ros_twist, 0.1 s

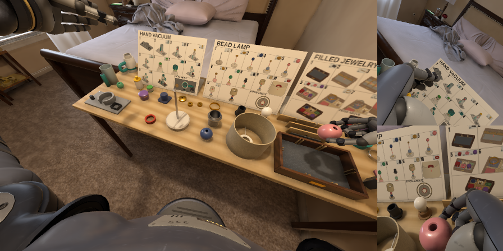R 410 -382 191, 25 70 -67, 94 -34 0, 30, tips 15 16 124, 15 77 125, 6 45 63, -10 43 56, -22 42 51. L 474 279 433, 73 -57 -37, -62 -78 -3, 96, tips 15 12 123, 21 -106 124, 4 -106 125, -13 -107 122, -28 -104 102. Base. Camera 124 12 508, 60 10 -79, 16 -99 0

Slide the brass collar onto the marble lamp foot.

right_twist: {linear: {x: 0.000, y: 0.000, z: 0.000}, angular: {x: 0.00, y: 0.00, z: 0.00}}
right_gripper: {position: 0.015}
right_thumb: {thumb_x: 0.000, thumb_y: 0.000, thumb_z: 0.000}
right_index: {index_x: 0.000, index_y: 0.000, index_z: 0.000}
right_middle: {middle_x: 0.000, middle_y: 0.000, middle_z: 0.000}
right_ring: {ring_x: 0.000, ring_y: 0.000, ring_z: 0.000}
right_little: {little_x: 0.000, little_y: 0.000, little_z: 0.000}
left_twist: {linear: {x: 0.000, y: 0.000, z: 0.000}, angular: {x: 0.00, y: 0.00, z: 0.00}}
left_gripper: {position: 0.096}
left_thumb: {thumb_x: 0.000, thumb_y: 0.000, thumb_z: 0.000}
left_index: {index_x: -0.010, index_y: 0.000, index_z: 0.000}
left_middle: {middle_x: 0.000, middle_y: 0.095, middle_z: -0.005}
left_ring: {ring_x: 0.000, ring_y: 0.055, ring_z: 0.005}
left_little: {little_x: 0.000, little_y: 0.010, little_z: 0.005}
cmd_vel: {linear: {x: 0.000, y: 0.000}, angular: {z: 0.00}}
